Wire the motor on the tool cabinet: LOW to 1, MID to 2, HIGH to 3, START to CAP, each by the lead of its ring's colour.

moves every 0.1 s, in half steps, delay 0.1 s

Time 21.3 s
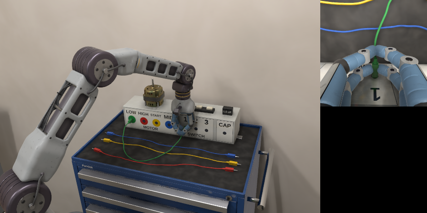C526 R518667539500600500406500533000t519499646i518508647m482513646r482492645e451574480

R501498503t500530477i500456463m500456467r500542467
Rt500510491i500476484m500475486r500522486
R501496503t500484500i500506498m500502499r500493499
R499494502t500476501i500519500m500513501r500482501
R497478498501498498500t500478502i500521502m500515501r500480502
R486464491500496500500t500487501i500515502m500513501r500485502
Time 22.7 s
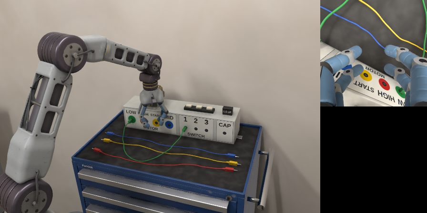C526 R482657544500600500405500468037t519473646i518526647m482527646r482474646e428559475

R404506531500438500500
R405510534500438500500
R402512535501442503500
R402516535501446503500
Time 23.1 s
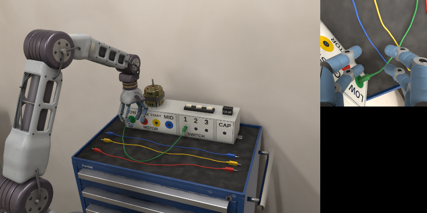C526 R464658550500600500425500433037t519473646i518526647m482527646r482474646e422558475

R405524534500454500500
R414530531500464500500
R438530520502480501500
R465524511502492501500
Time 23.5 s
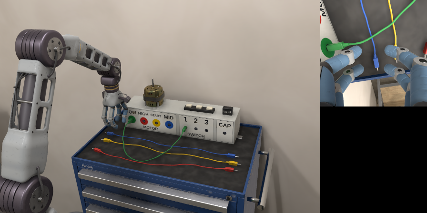C526 R444664557500600500450500414037t519473646i518526647m482527646r482474646e414558479

R485512505
R494504501499500502500
hold
hold
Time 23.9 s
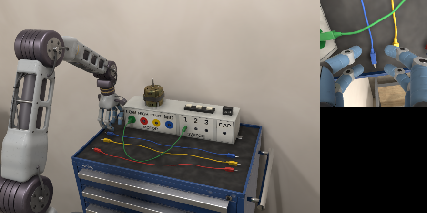C526 R441666558500600500451500413037t519473646i518526647m482527646r482474646e413558480

R500518500t500501500i500498500m500499500r500501500
R501538498t500504500i500495500m500495500r500505500
R501546498
R499542497t500504500i500495500m500495500r500505500
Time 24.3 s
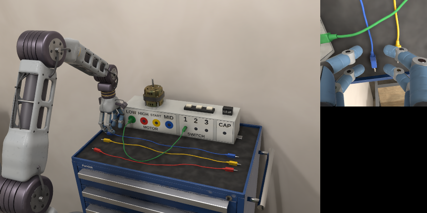C526 R441671557500600500451500413032t519476646i518523647m482524646r482476646e414559482

R498530499t500504500i500495500m500495500r500505500
R500518500t500504500i500495500m500495500r500505500
R500508500t500504500i500495500m500495500r500505500
R500504500t500504500i500495500m500495500r500505500
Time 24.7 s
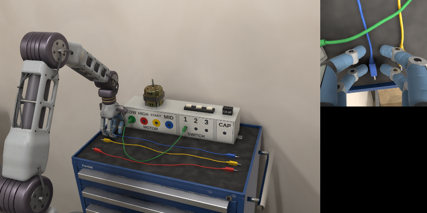C526 R441677557500600500451500413021t519481646i518518647m482518646r482482646e415561484

Rt500504500i500495500m500495500r500505500
R500502500t500504500i500495500m500495500r500505500
Rt500504500i500495500m500495500r500505500
Rt500504500i500495500m500498500r500501500
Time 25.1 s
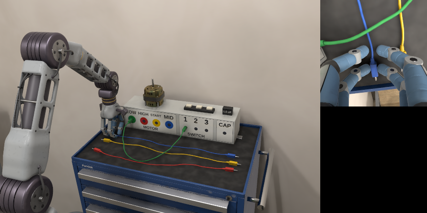C526 R441677557500600500451500413010t519486646i518512647m482513647r482487647e415561485

Rt500504501i500495500m500500499
Rt500504501i500495500
Rt500505500i500496500
Rt500506500i500495500
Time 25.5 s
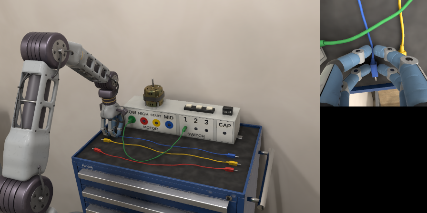C526 R441677557500600500451500413000t519490647i518507647m482514646r482487647e415561485

Rt500506500i500494500m500500501
Rt500507499
Rt500504498i500495498m500498500r500503499
Rt500519490i500474485m500477489r500524489
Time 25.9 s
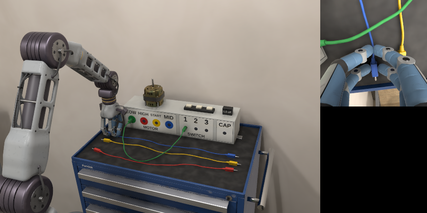C526 R441677557500600500451500413000t519493648i518506649m482514647r482487647e415561484

Rt500532479i500458467m500459473r500541473
Rt500539470i500449451m500451459r500549459
Ri500450452m500452460
Rr500547460
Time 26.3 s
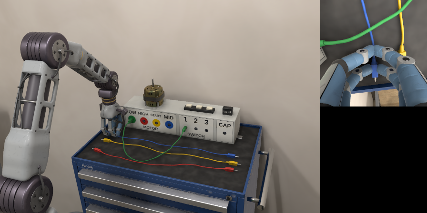C526 R441677557500600500451500413000t519496646i518504647m482512646r482491646e415561485

R500498500i500450453
R500486500m500453461
R500466500
R504440498500506500500t499536472
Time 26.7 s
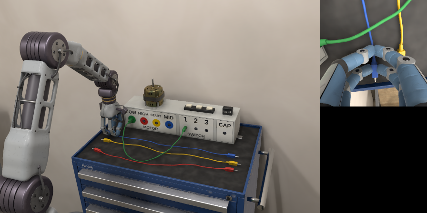C526 R441675557500600500451500413000t519497646i518505647m482511646r482491646e415561484

R513422494500512500500
R535428482500528500500
R557448470500544500500
R569468463500554500500
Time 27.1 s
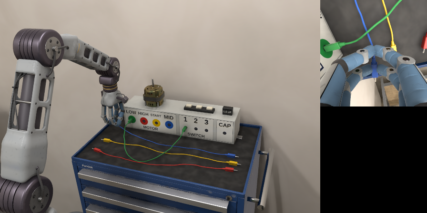C526 R446661555500600500438500421000t519497646i518505647m482511646r482491646e414557477

R570480464500560500500
R569492466498564499500
R568496467498566499500
R566498471498566499500
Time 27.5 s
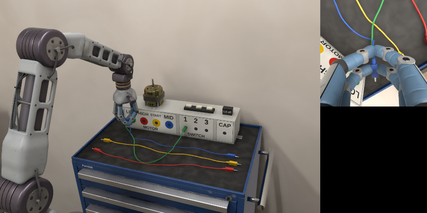C526 R461657547500600500410500456000t519497646i518505647m482511646r482491646e418556473

R567500474498566499500
R567506476498564499500
R572508477501562498500
R574512481501558498500
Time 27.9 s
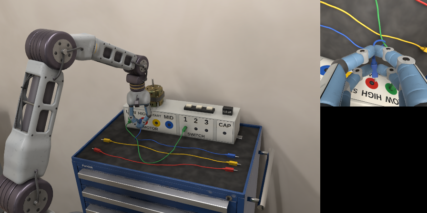C526 R476657541500600500400500503000t519497646i518505647m482511646r482491646e424557472

R576520482498552499500
R573530490498538499500
R565538494500522500500
R543538499500510500500
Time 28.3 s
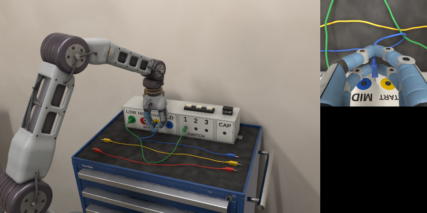C526 R492662538500600500407500536000t519497646i518505647m482511646r482491646e433561474

R521530504
R507516504
hold
hold
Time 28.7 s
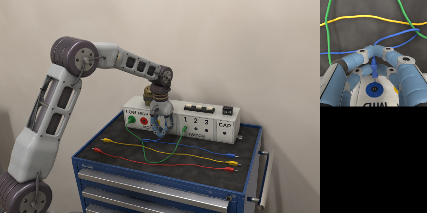C526 R496668539499600500408500539000t519497646i518505647m482511646r482491646e438565477

hold
R504498509500504500500
R508496517500508500500
R509498520
R506498516
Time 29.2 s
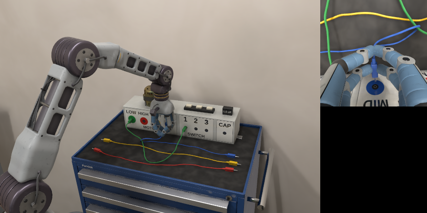C526 R497667540500600500409500541000t519497646i518505647m482511646r482491646e439566478

R506500513
R504500509
R504500509
R503498507
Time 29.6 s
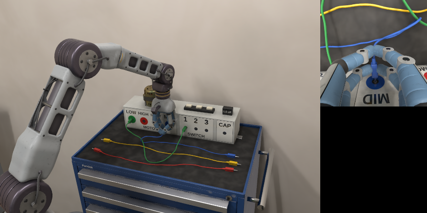C526 R498667543500600500409500542000t519497646i518505647m482511646r482491646e440567480

R501500506
hold
R501500503
hold
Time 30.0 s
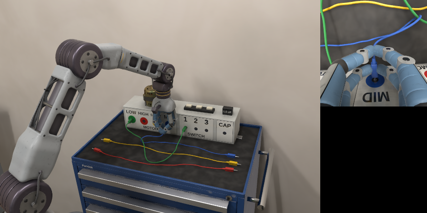C526 R498667544499600499409500542000t519497646i518505647m482511646r482491646e440568480

hold
R505498510
R509498520
R508500521
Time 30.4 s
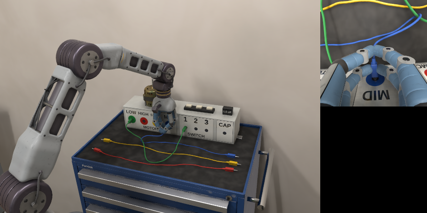C526 R499667545499600499409500542000t519497646i518505647m482511646r482491646e440568481

R508500521
hold
hold
R503500507
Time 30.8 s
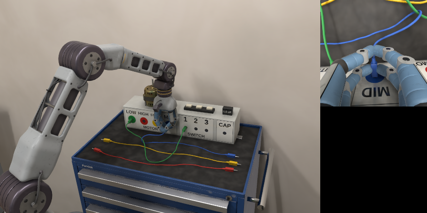C526 R499667546499600499409500542000t519497646i518505647m482511646r482491646e441570483

R500500500
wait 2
R501498503t500535472i500450453m500453462r500547461
Rt500524483i500462470m500464476r500536475
R501496503t500499496i500492492m500490494r500509494
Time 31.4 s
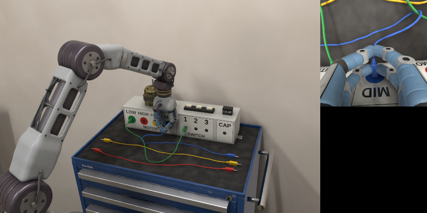C526 R499667546499600499409500542000t519497646i518505647m482511646r482491646e441569482

R501494503t500480501i500517499m500511501r500487501
R499480497t500480501i500522500m500515501r500483501
R501466487501504498500i500524501m500516501r500482501
R521460463501520498500i500511501m500509501r500491501
